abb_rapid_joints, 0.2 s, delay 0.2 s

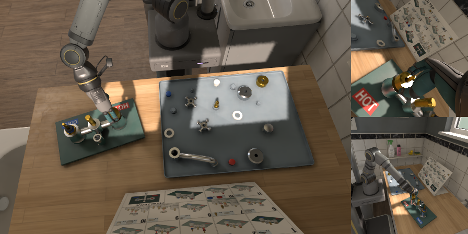R joints 52 19 6 111 48 46 -101, 413 -226 937, 1 0 -100, 93 36 1, 34, tips 12 15 104, 20 62 105, 6 61 105. Torso joints 537. Base. Camera 747 -16 1600, -42 0 -91, 7 100 -3
MoveAbsJ [52.4,18.6,6.1,110.9,48.1,45.9,-101.1], vmax, fine, tool0;
g_MoveTo 33.5;
Set_thumb [11.9,15.3,104.3];
Set_index [20.0,62.1,105.2];
Set_middle [5.6,60.6,104.5];
Set_torso [537.3];
Set_base [0.0,0.0,0.0];

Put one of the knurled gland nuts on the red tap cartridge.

MoveAbsJ [52.7,19.5,6.3,111.1,48.9,45.6,-102.1], vmax, fine, tool0;
g_MoveTo 18.7;
Set_thumb [14.6,35.1,100.2];
Set_index [18.9,50.7,103.2];
Set_middle [5.7,53.7,102.4];
Set_base [0.1,0.0,0.0];
